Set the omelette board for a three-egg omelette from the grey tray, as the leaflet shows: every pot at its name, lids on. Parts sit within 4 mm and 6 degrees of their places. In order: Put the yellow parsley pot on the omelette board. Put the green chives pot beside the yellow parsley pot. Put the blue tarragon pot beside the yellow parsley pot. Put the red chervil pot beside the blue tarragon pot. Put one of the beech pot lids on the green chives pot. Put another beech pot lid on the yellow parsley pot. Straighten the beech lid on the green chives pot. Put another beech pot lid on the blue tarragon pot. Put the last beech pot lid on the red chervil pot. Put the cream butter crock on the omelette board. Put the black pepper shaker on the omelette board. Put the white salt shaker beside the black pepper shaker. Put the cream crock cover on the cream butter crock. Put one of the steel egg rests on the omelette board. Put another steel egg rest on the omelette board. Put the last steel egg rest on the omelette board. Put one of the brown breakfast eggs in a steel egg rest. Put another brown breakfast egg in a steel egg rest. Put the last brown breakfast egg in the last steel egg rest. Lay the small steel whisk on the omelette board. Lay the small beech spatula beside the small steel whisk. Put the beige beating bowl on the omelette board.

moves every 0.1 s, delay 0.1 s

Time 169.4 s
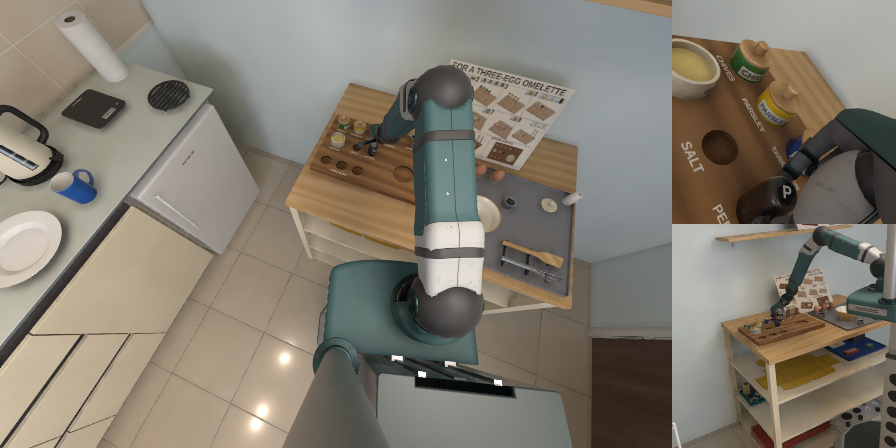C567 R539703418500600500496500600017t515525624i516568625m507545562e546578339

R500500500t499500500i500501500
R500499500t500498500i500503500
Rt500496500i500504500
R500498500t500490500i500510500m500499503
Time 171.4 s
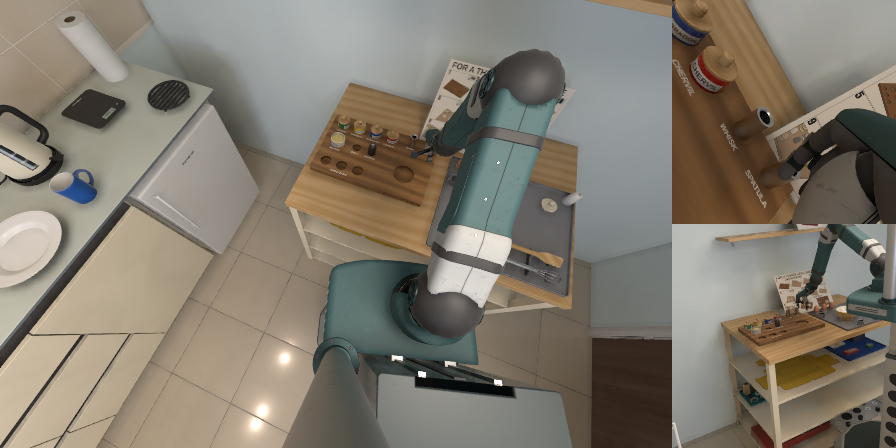C567 R589693404519598505507493600032t515514624i516579626m507544574e570566330

R553500484500504493500
R553500484500504493500
R554500484499504493500
R554500484499504493500
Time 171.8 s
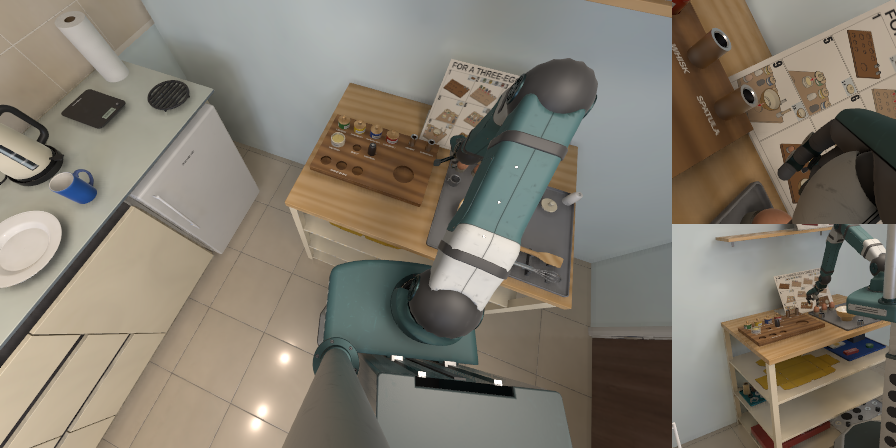C567 R612693398528596505511492599032t515514624i516579626m507544574e581567326

R554500484499504493500
R553500484499503493500
R553499484499503493500
R553499484499503493500
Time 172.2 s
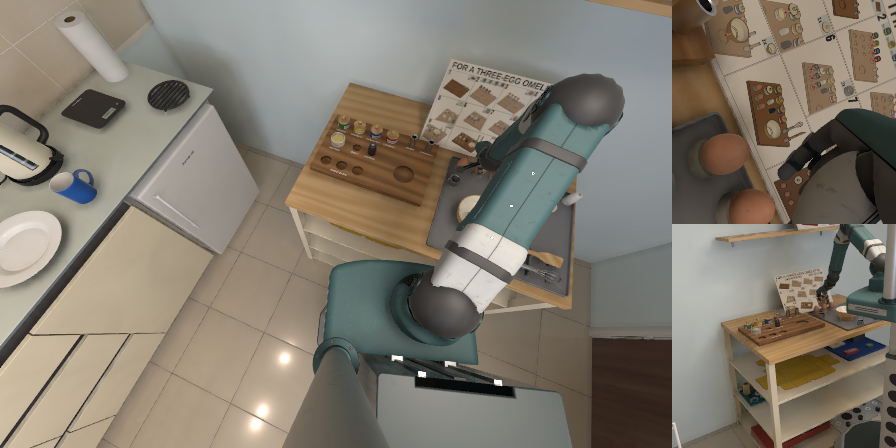C567 R635693391537593502516492598032t515514624i516579626m507544574e590570323

R553500484498503493500
R553500484498503493500
R553500484498503493500
R552500484498503493500
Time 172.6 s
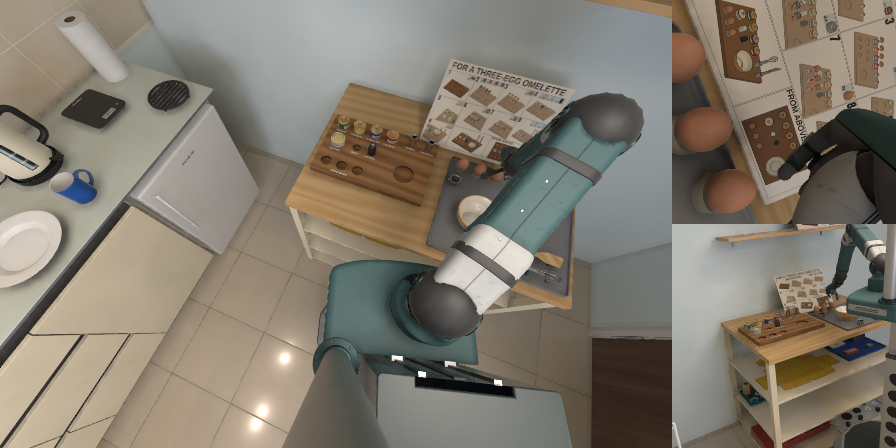C567 R657693385547588498519492598032t515514624i516579626m507544574e599575319

R552500484497502493500
R553500484497502493500
R552500484497502494500
R552500484497502494500
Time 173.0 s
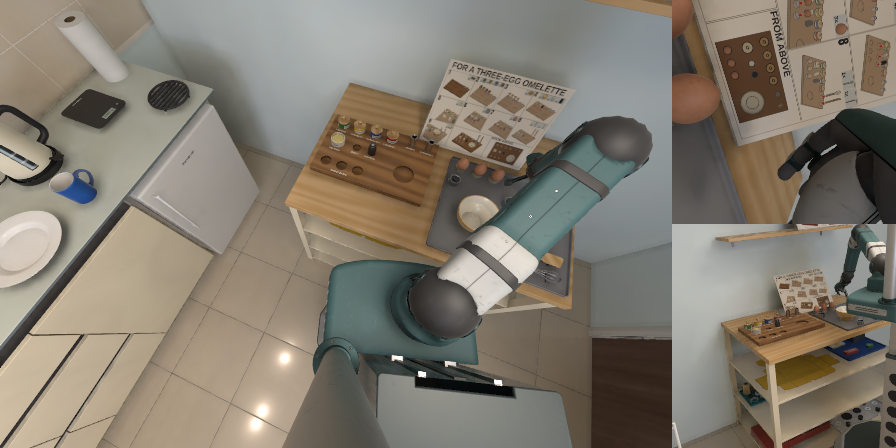C567 R683693378556583492522494597032t515514624i516579626m507544574e608581314

R552500485497501493500
R552500485496501493500
R551500485496501494500
R546500486497501494500
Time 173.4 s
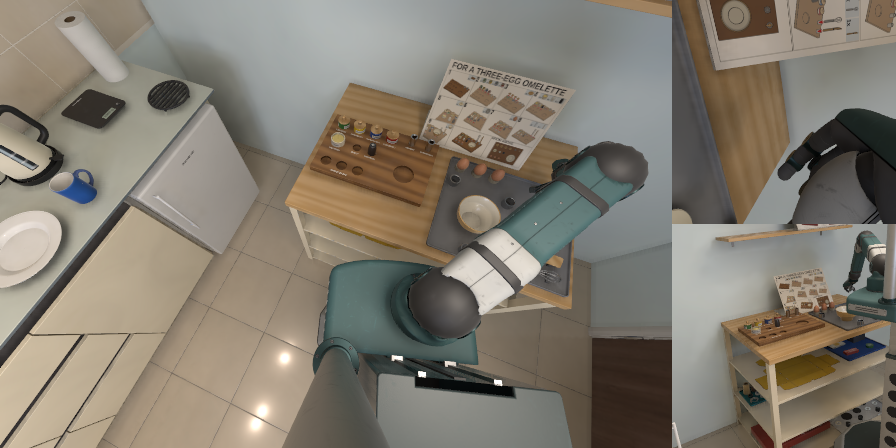C567 R705693371563577487524497597032t515514624i516579626m507544574e616592310

R539500488497501495500
R528500492498500496500
R519500495499500497500
R509500498
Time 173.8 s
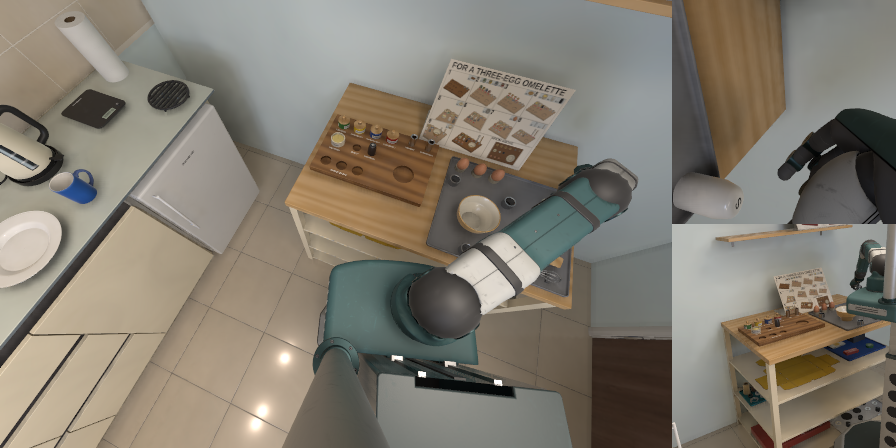C567 R722693366567572482525500597032t515514624i516579626m507544574e620604307

R503500499500500499500
hold
hold
R499505500
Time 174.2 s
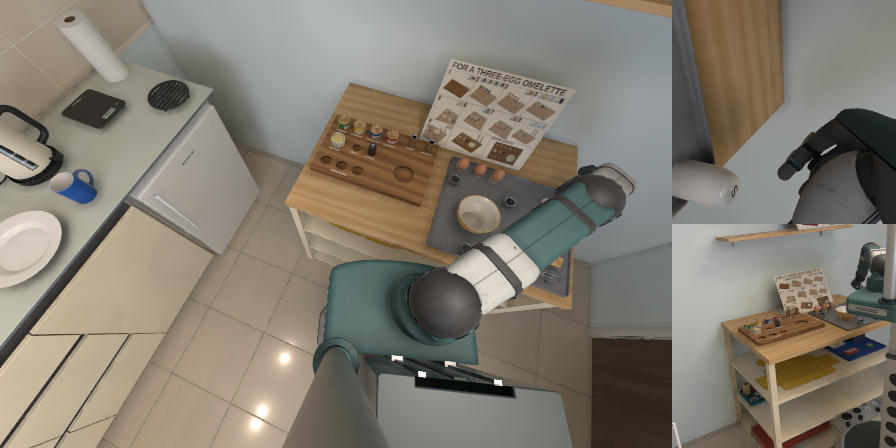C567 R725692365569571482525500597032t515514624i516579626m507544574e621606306

R499510500
R499518501
R500522501
R500523500
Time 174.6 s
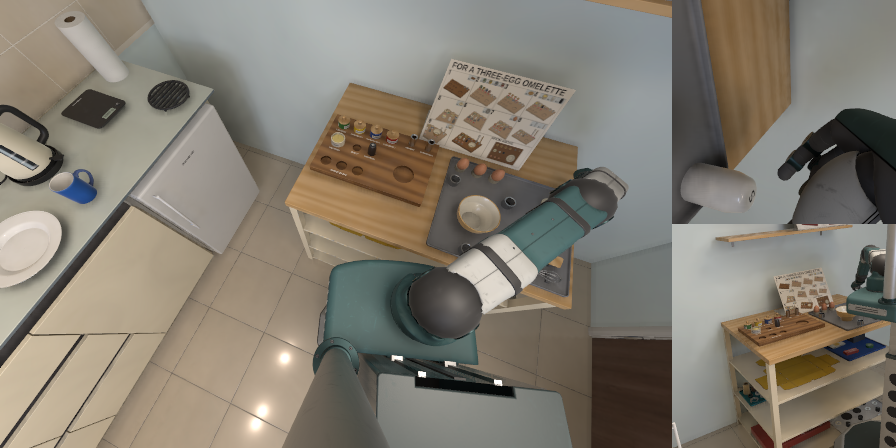C567 R725698366568571482525500597032t515514624i516579626m507544574e621610306

R500519500
R499514500
R499509501
R500505501
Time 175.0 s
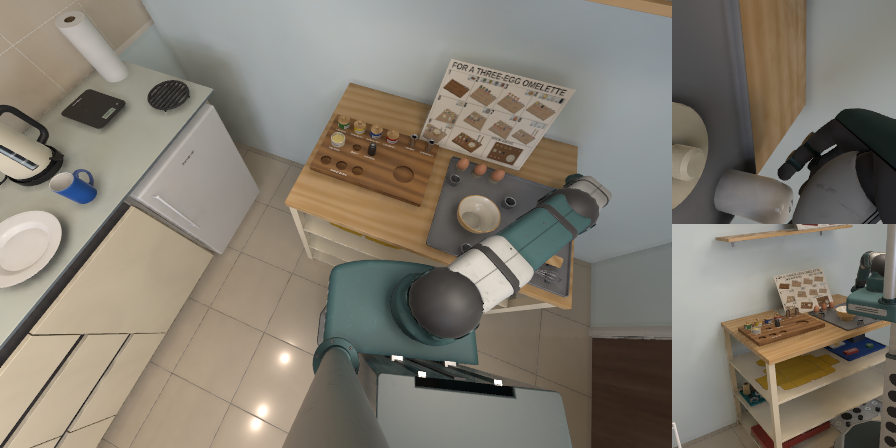C567 R725705365568571482525500597032t515514624i516579626m507544574e621618306

hold
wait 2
Rt500505500i500495500
hold
Rt500505500i500495500
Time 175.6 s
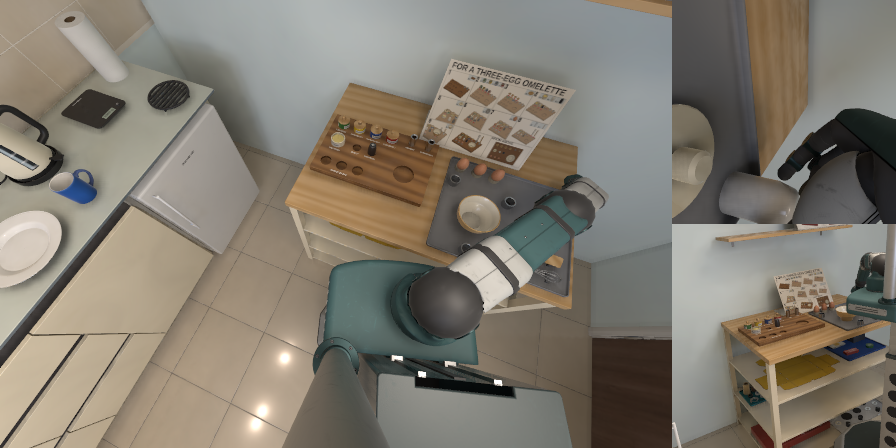C567 R725706366569571482525500597031t515515624i516578626m507544574e621620306

Rt500504500i500495500
Rt499504500i499495500
Rt499504500i499495500
Rt500504500i500494500
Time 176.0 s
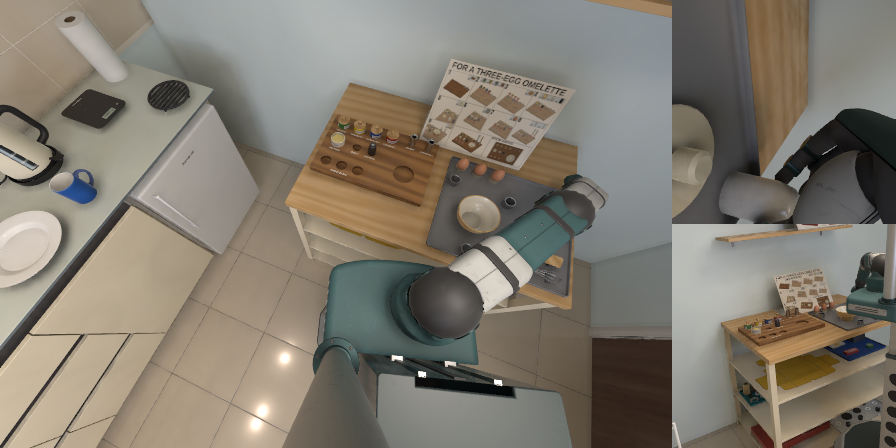C567 R725706366569571482525500597022t515521625i516571626m507544574e621620306

Rt500505500i500494500
Rt500501500i500498500
Rt501506498i501494498m500500499
Rt501511497i502489496m500500497
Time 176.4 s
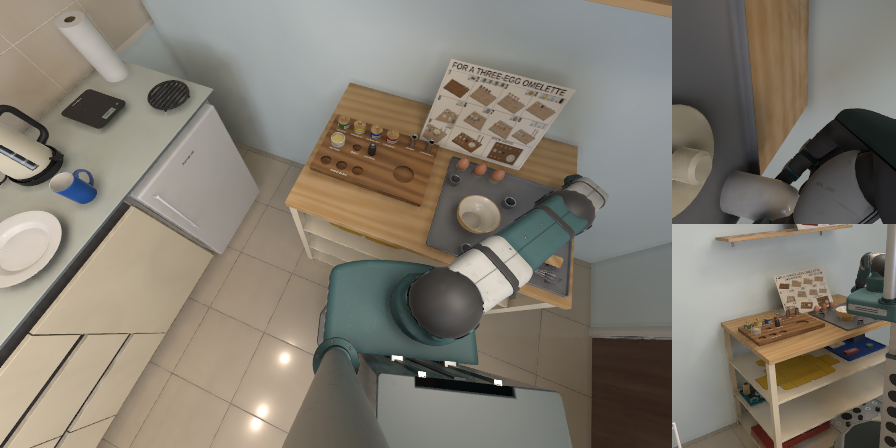C567 R725706366569571482525500597018t515523625i515568626m507544574e621620306

Rt501514497i502487496
Rm500500497
Rm500500497
Rm500500497
Rm500500497
hold
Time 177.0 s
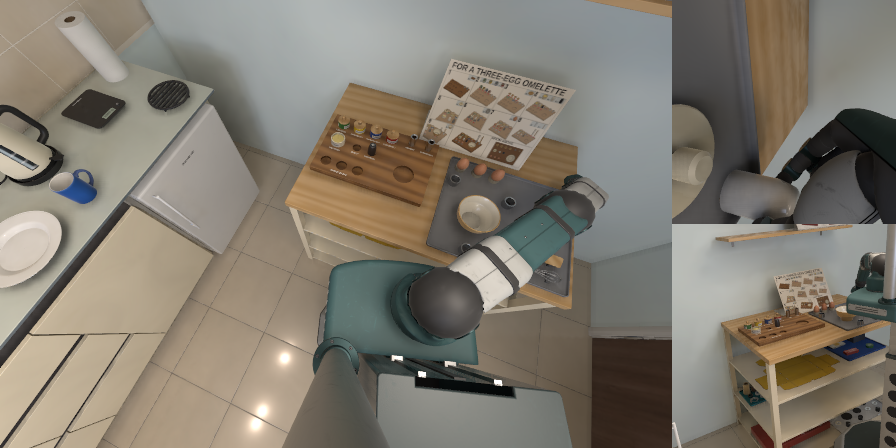C567 R725706366569571482525500597016t515524624i516566625m507544568e621620306

R500496500m500500497
R500489500
R498479500m500500497
R495469501
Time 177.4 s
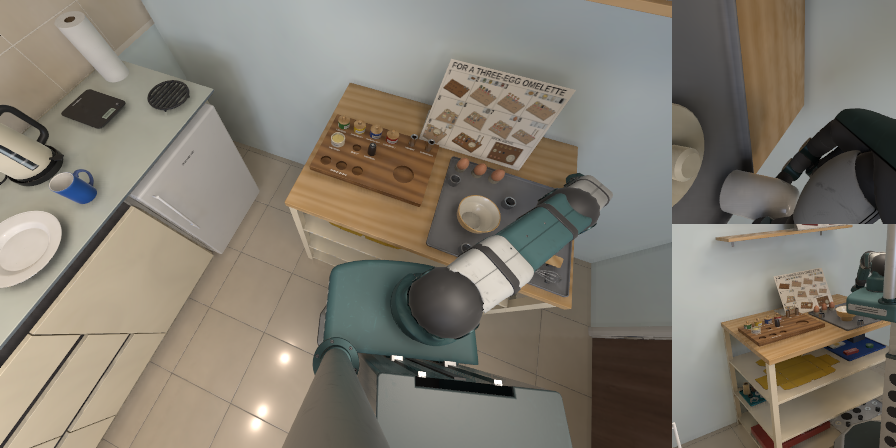C567 R725703366569571482525500597016t515524624i516566625m507544565e621618306

R485465504500498500500
R471467508500497500500m500501499
R459476511500495500500
R453488513500494501500
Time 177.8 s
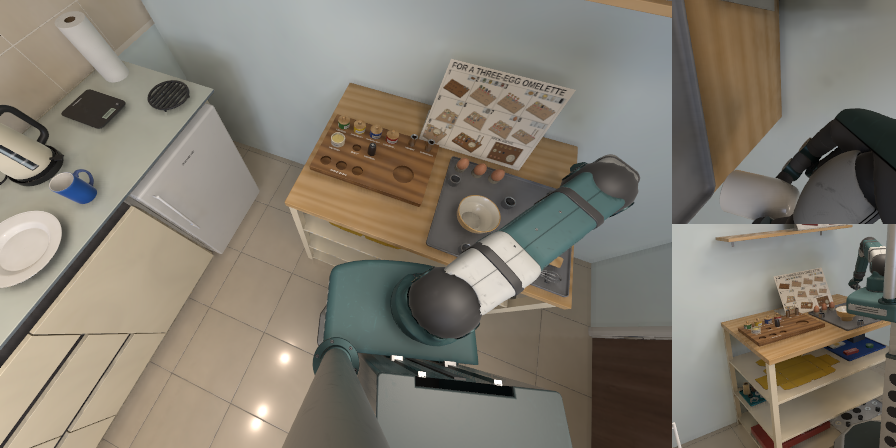C567 R716690368570570485522499598017t515524624i516566625m507544563e619599308

R450496514499494501500
R449499514500494501500
R448499514500493500500
R448499515500493500500
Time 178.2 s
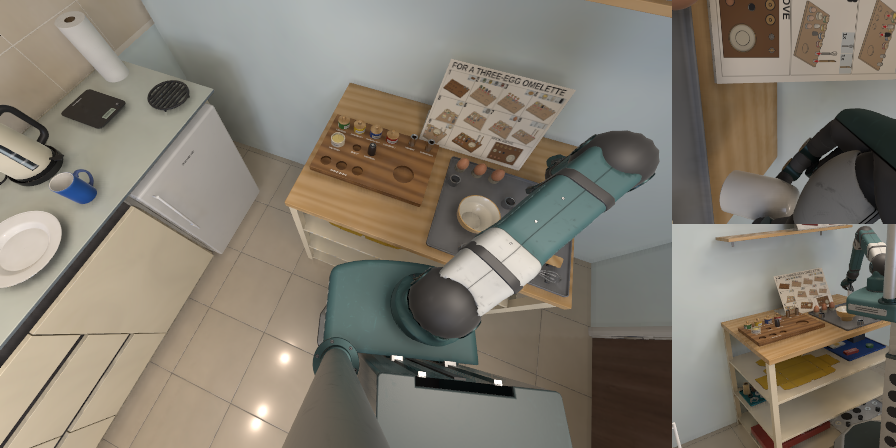C567 R694687374570570491513499599017t515524624i516566625m507545563e612584311

R448499515500493501500
R448500515499492501500
R448500515499492500500
R449499515500492500500
